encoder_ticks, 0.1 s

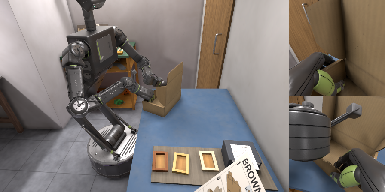R joints 32 41 -58 121 29 -59 67, 411 -47 46, -6 43 -90, 99 17 1, 0, tips 19 40 123, 22 53 126, 3 48 124, -12 47 122, -28 49 109. L joints 39 11 -65 88 -20 -98 122, 553 82 29, 54 -4 -84, -47 -85 -26, 30, tips 18 -28 123, 21 -77 125, 5 -69 127, -12 -68 122, -29 -69 110. Torso joints 426. Base. Camera 802 -938 694, -36 76 -54, 92 39 -6
2416,2516,1388,3424,2383,1374,2809,0,19,40,123,22,53,126,3,48,124,-12,47,122,-28,49,109,2488,2177,1312,3052,1824,928,3431,30,18,-28,123,21,-77,125,5,-69,127,-12,-68,122,-29,-69,110,426,0,0,2048

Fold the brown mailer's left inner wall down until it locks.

2398,2507,1383,3413,2351,1364,2825,0,20,77,101,19,31,114,5,40,119,-12,47,122,-28,50,110,2470,2255,1330,3188,1855,955,3414,43,15,-19,124,21,-77,125,4,-77,125,-12,-75,122,-29,-75,109,425,0,0,2048
